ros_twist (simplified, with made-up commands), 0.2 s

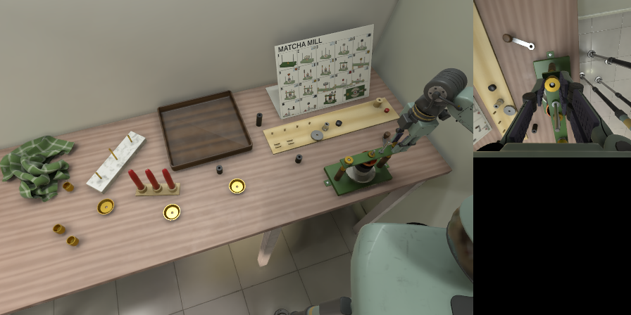R 601 -56 164, 0 -1 -100, -96 -29 1, 24. Base. Camera 30 364 941, 50 8 -86, 14 -99 -1

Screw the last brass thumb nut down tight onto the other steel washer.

twist: {linear: {x: 0.002, y: -0.001, z: -0.001}, angular: {x: -0.01, y: -0.01, z: -1.98}}
gripper: {position: 0.013}
cmd_vel: {linear: {x: 0.000, y: 0.000}, angular: {z: 0.00}}
